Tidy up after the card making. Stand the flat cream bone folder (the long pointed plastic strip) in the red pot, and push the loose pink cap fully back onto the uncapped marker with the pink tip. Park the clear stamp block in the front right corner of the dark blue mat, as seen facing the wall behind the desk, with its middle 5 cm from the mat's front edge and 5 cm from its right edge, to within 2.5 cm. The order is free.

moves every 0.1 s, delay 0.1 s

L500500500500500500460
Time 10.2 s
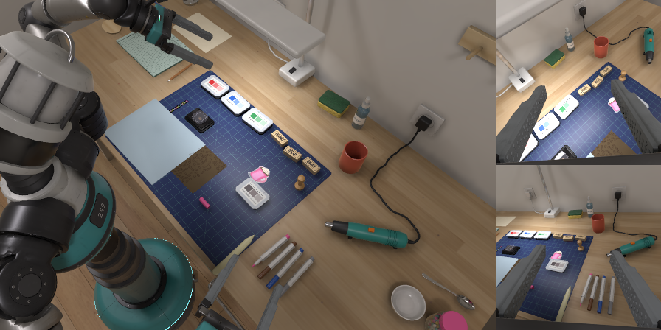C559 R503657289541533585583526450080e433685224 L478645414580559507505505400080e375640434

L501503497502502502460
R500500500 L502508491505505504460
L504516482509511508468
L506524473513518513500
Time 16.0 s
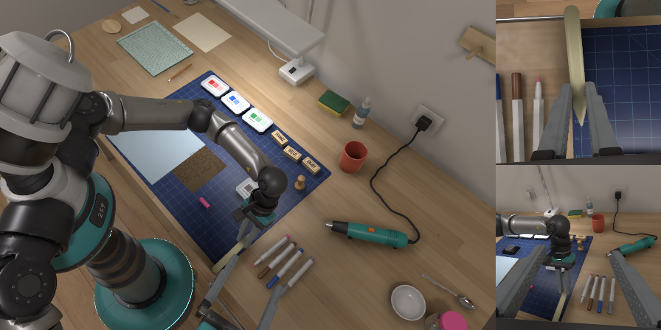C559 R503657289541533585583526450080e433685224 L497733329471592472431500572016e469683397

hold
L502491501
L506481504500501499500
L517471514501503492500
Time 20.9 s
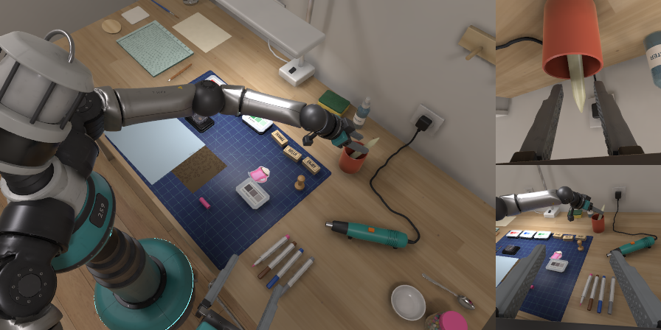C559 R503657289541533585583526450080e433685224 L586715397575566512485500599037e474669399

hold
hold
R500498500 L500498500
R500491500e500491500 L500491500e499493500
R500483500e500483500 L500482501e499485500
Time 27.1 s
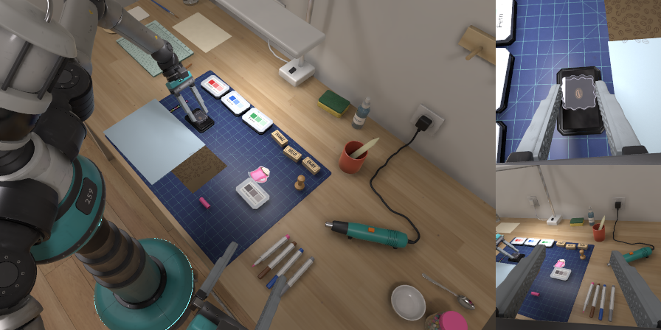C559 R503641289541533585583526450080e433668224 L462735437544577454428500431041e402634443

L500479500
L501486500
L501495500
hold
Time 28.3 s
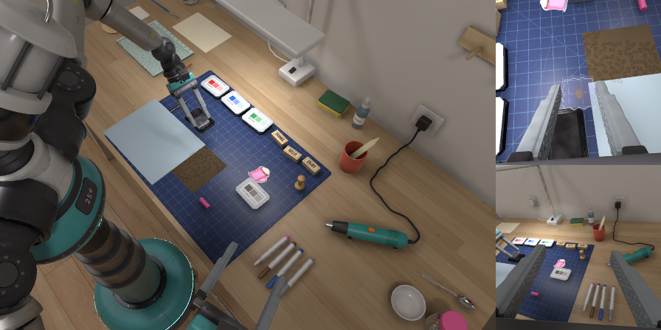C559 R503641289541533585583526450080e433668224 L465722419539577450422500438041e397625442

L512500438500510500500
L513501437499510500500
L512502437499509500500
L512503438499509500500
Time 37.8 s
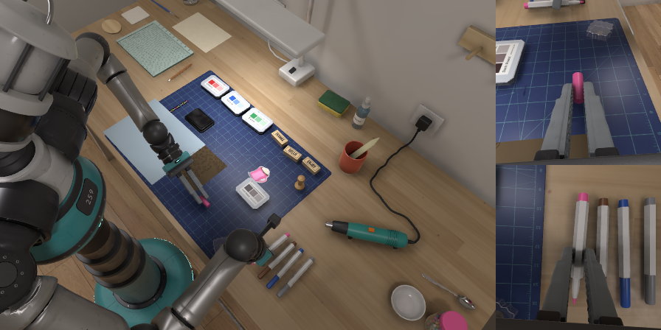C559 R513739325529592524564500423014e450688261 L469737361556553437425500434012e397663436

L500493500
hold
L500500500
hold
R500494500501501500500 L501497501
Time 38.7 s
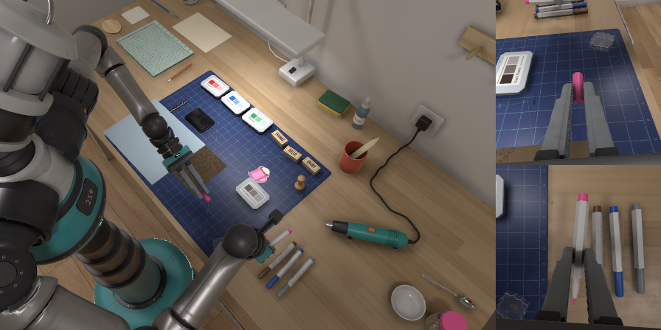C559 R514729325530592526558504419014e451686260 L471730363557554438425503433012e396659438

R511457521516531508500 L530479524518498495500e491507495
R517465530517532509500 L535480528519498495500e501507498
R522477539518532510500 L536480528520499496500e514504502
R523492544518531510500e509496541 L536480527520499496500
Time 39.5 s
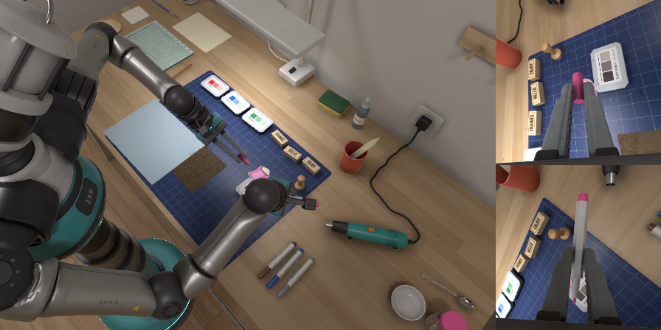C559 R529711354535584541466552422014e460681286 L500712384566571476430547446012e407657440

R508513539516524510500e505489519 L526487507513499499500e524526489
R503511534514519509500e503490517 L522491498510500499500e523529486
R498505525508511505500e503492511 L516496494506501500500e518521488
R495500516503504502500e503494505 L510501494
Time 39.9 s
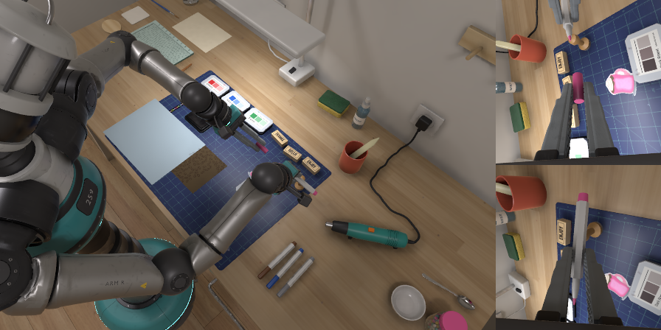C559 R533717371538580547434559453014e462676295 L511706388568573492432558456012e418664436

R496499507e502497501 L504502496
R498499502500500500500
hold
hold
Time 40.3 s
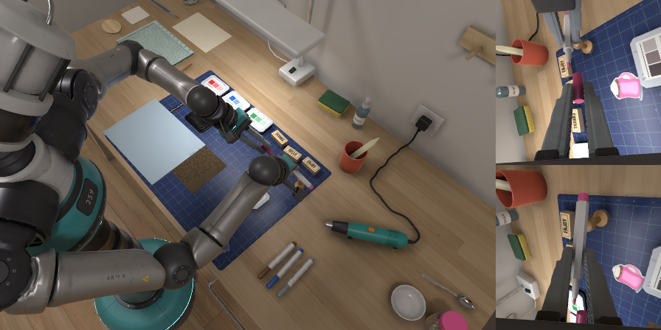C559 R531717375539579547431559457014e463675296 L514706387567574493431559458012e421668434

R498502501 L504499500
R495503502e500500497 L508498499500499500500
R493500503e502498496 L509500497
R494497504500501500500e502497497 L508503495
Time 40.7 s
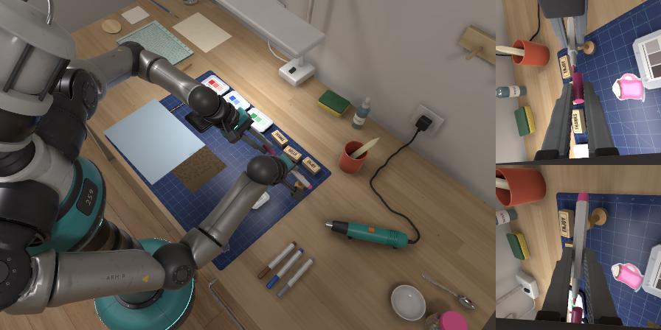C559 R530717376539579547432559457014e463675296 L515706386567574493431559457012e423669433

R493496505e502498499 L507504495
R493496505e503498498 L506504496
R494496506501499500500e503497498 L505503496499500500500
R494495507501498500500e503496499 L504502497
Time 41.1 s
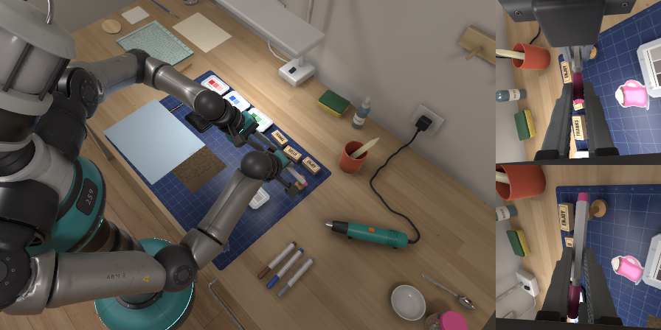C559 R527716378539579547431559458014e464674295 L519707384567574493431559457012e426673430

R494494508502498501500 L503502496499501499500
R491492512503497501500 L504503495
R488490515504496501500 L505504494498501499500
R486489518505495501500 L506505493497501499500
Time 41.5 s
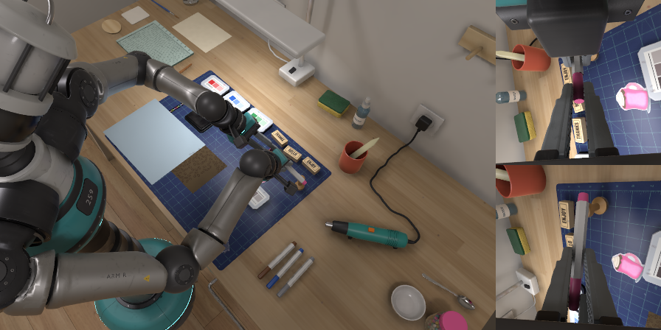C559 R527715378539579547431559457014e465673294 L519707384567574493431559457012e426673430

R486488519 L506505493
R487489518
R491492512504497501500 L504503494498502499500
R495496506502499501500 L502502497499501500500
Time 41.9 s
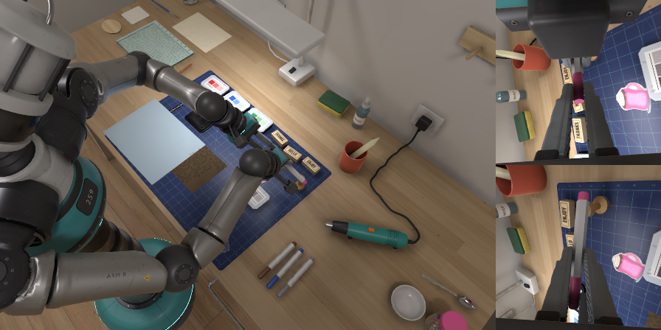C559 R527715378539579547432559457014e465673295 L519707384567574493432559456012e426674430

R498500500501500501500 L500501498500501500500
R501502496500500500500 L499501500500500500500
R502502496499501500500 L499500501
hold
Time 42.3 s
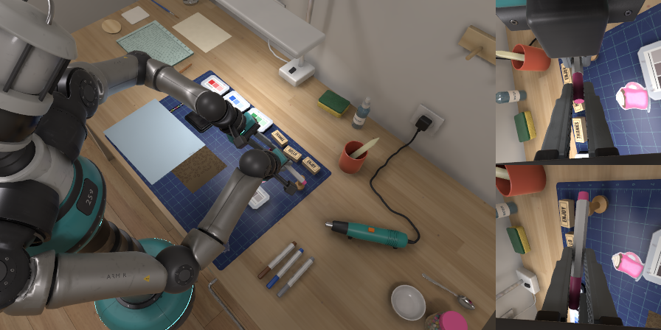C559 R526715378539579547431559458014e465673294 L519707384567574493431559457012e426673430

R502502497
hold
L500500502501500500522
R501501498500500500500 L500500501
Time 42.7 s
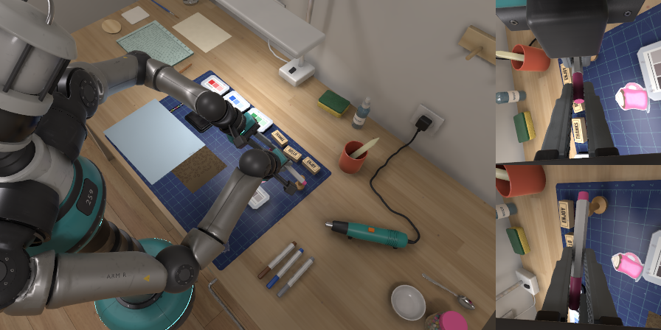C559 R526715378539579547431559458014e465673295 L519707384567574493431559457012e426673430

L499499501
R502501493 L495495501
R504503484499498499500 L490490504499498500500
R502505473492488495500 L483483509494492501500
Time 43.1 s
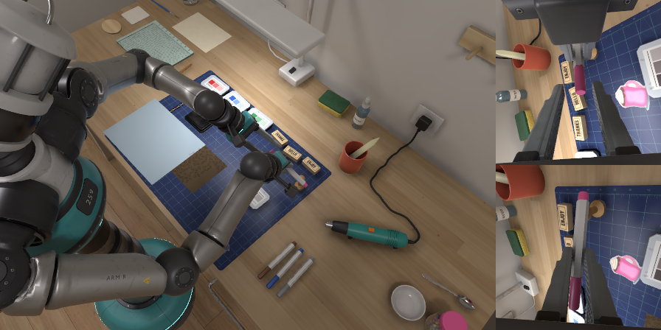C559 R527716375539579547431559457014e465673293 L518706385567574494431559457034e426672431

R497507465485478490500 L478477515489485501500
R493509461482472487500 L478474522485479501500
R490510460481470487500 L482474528482475500500e474486509
R488510461481469488500 L486476531481474500500
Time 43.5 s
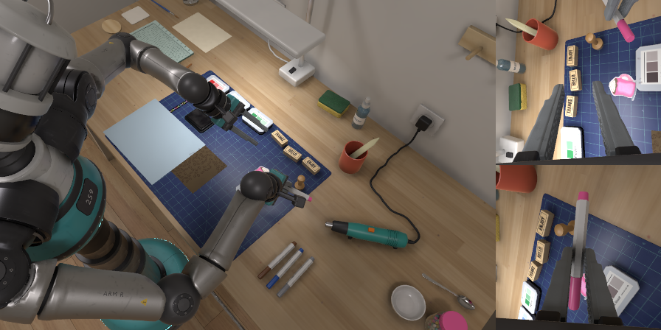C559 R525720360537583542461554426014e466673281 L509696392568573497445548432034e418664437

R487511461481468488500 L489479530483476500500
R487512461481468489500 L492484522488483500500
R487514462481468490500 L495489514493489500500
R486516463481467491500 L498495507497494500500
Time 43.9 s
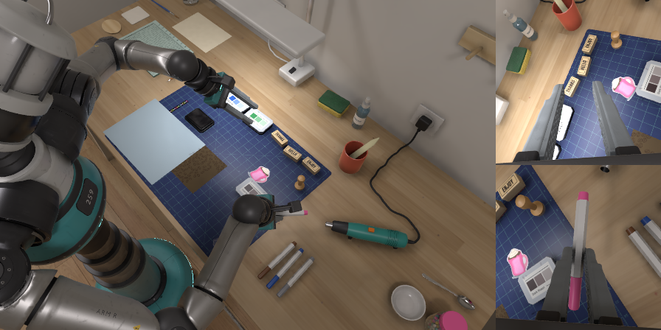C559 R520725343534588534510532406014e466670265 L504688403568573500469529409034e408666436

R486518465482467492500
R488521468484468493500
R490524473486472494500
R493525483491483497500e497499493
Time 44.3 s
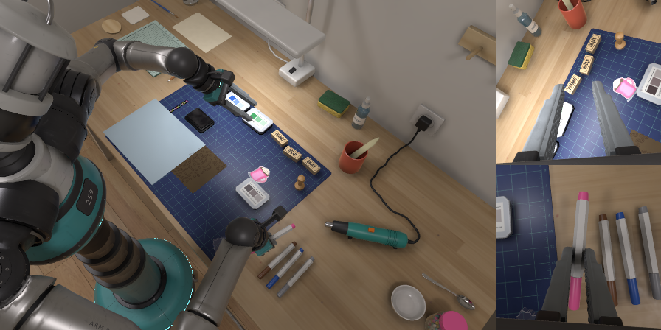C559 R514733328530592526557505418014e464667255 L504687404568573501472528408034e408667436

R496522492
R499518498
R500514500500500499510
R501507500500500499507
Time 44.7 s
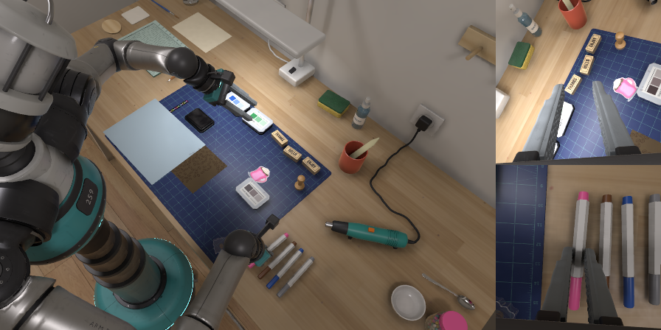C559 R512742325529593524564500424014e463668253 L504687404568573502472528408034e408667436

R500502500
hold
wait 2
R500492500
R501480499501501500524
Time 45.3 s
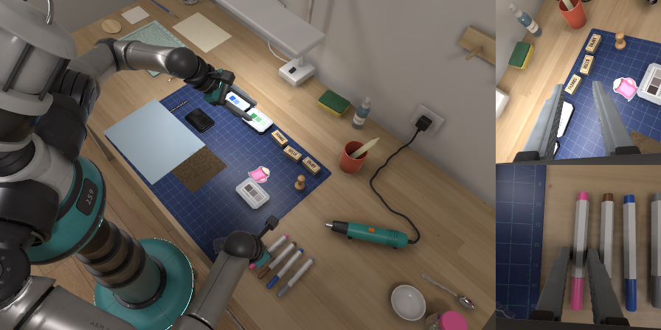C559 R512743325530592524564499424021e462669254 L504687404568573502472528408034e408667436

R505464494502501498500
R510453487503502496500
R516450479503503496500
R518455476503502496500
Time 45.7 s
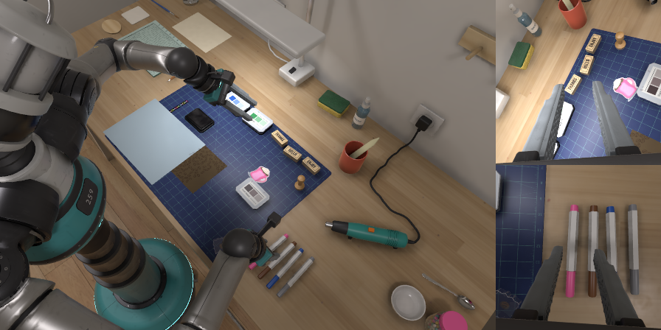C559 R515729322533591526563500422042e463663248 L504687404568573502472528408034e408667436

R514466481503501497500
R509478488502501498500
R505490495501501499500
R501498499
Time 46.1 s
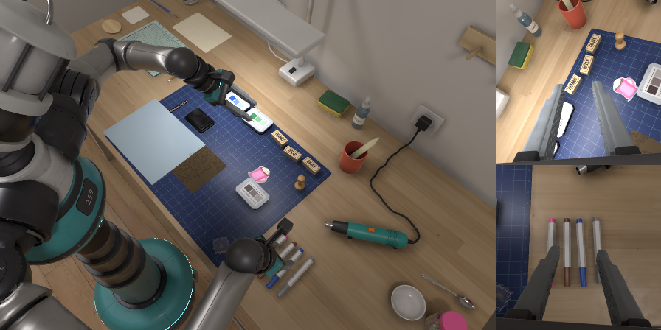C559 R521714314538588529561500421045e461656240 L504687404568573502472528408034e408667436

hold
hold
hold
R500500500
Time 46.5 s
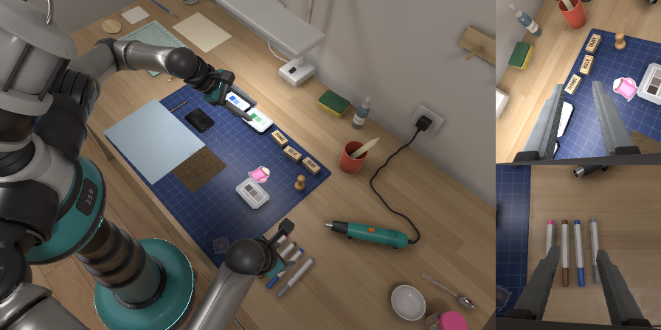C559 R521713313538588529561500420045e461656240 L504687404568573502472528408034e408667436

hold
hold
hold
hold
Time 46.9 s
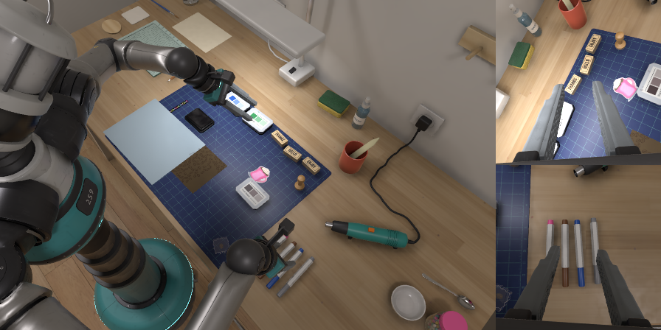C559 R521713313538588529561500420045e461656240 L504687404568573502472528408034e408667436

done
